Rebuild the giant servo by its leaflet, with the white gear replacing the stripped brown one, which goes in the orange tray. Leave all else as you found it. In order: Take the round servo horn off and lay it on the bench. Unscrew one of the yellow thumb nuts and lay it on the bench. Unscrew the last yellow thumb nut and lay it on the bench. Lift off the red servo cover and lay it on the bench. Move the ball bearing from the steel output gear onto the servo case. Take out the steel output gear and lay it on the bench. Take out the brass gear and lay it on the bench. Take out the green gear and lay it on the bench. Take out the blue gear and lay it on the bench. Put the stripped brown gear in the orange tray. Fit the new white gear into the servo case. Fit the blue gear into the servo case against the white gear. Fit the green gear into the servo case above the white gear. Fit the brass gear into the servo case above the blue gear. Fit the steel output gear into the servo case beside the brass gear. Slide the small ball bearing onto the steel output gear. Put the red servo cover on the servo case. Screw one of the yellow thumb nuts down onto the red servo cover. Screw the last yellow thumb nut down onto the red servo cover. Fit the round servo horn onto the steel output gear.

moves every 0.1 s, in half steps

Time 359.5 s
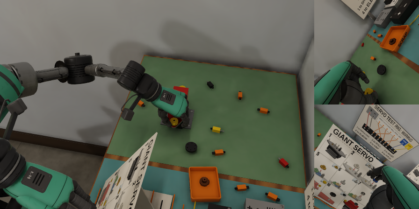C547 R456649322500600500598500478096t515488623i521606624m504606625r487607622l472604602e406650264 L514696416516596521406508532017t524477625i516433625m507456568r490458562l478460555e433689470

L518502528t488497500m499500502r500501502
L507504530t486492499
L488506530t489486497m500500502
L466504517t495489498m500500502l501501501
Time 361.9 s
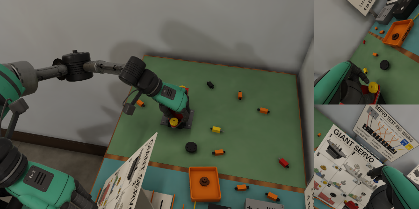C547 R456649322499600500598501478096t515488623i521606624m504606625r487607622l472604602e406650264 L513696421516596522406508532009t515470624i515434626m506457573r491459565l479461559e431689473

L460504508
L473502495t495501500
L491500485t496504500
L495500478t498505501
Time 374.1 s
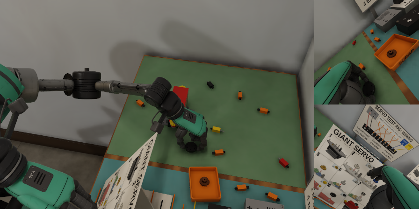C547 R456649323499600500598501478096t515488623i521606624m504606625r487607622l472604602e406650264 L524709403500600500402500520020t515479624i515431626m506457574r490459566l479461559e440695456

Lt501485497i502515496m500500497r500500497l500500497
Lt501479495i502519495l501500497
Lm500500497r500500497
Lt501479495i502519495m500500497r500500497l501499498
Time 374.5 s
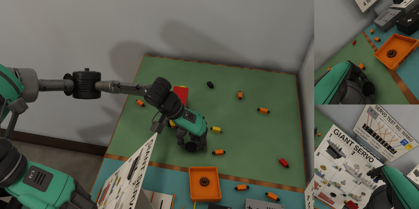C547 R456649323499600500598501478096t515488623i521606624m504606625r487607622l472604602e406650264 L524709403500600500402500520018t515477624i515433625m506457571r490460563l479461557e440695456

Li503519494m500500497l501499498
Lt502480495m500500497r500500497l500500498
Lm500500497l500500498
L500496500m500500497r500499497l500500498
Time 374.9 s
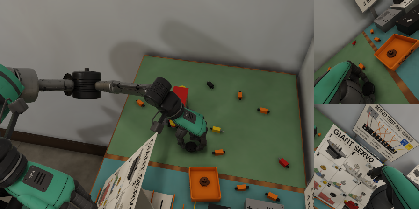C547 R456649323499600500598501478096t515488623i521606624m504606625r487607622l472604602e406650264 L524709403500600500402500520017t515477624i515433625m507456567r490460560l479460554e440695456

L500492500
L498472503m500500497r500499498l500499498
L495442511
L491418523e511462509
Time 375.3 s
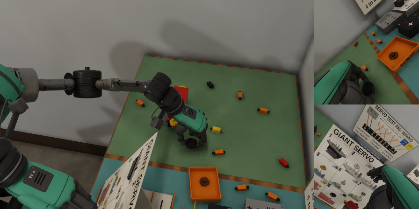C547 R456649323499600500598501478096t515488623i521606624m504606625r487607622l472604602e406650264 L524703404500600500402500520017t515477624i515433625m507456564r490459557l478459551e441693456

L485406540m500499499r500499499l500499499
L481408557
L477414571
L473428578
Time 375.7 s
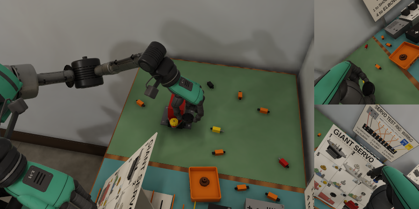C547 R456649323499600500598501478096t515488623i521606624m504606625r487607622l472604602e406650264 L521685415500600500402500520018t515477624i515433625m507455563r490458556l478458551e441685461

L471442585
L474470576
L482502555
L489522529
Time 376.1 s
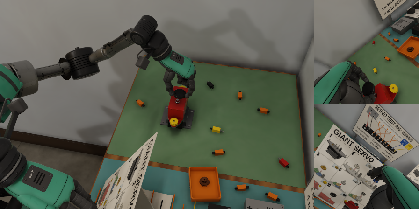C547 R456649323500600500598500478096t515488623i521606624m504606625r487607622l472604602e406650264 L515678430500600500402500520018t515477624i515433625m507455563r490458556l478458551e436682469

L495520511
L498512503
hold
L500500500
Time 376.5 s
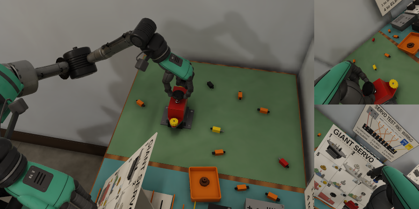C547 R456649323499600500598500478096t515488623i521606624m504606625r487607622l472604602e406650264 L515681431500600500402500520018t515477624i515433625m507455563r490458556l478458551e434684471

hold
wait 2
L498500496
hold
L498502496
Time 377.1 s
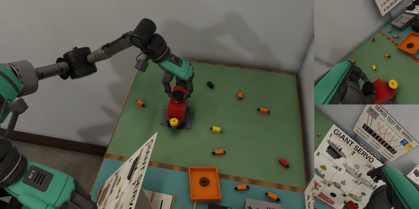C547 R456649323499600500598500478096t515488623i521606624m504606625r487607622l472604602e406649264 L515681431500600500402500520018t515477624i515433625m507455563r490458556l478458551e434684471

L498506499
L500510500
L500510500
L500510500
